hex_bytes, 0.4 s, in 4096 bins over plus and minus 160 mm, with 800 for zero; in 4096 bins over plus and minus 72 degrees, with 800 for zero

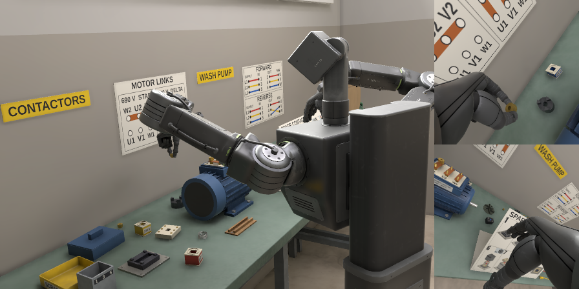R 327 297 1489, 0 100 0, -55 0 84, 81, tips 13 -10 103, 18 89 104, 3 90 105, -11 90 102, -24 88 86. L -182 376 1467, 0 100 0, 62 0 -79, 5, tips 13 -27 104, 13 -51 105, 6 -37 53, -8 -34 48, -18 -34 44. Base. Camera 599, -2 23 97, 100 7 0

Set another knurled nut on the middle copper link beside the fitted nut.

7FC800801800800800000800800800800800800800800800800800800800800800BDE9AE69C7FD80276DFFF800800800800800800800800800800800800800800800800800800
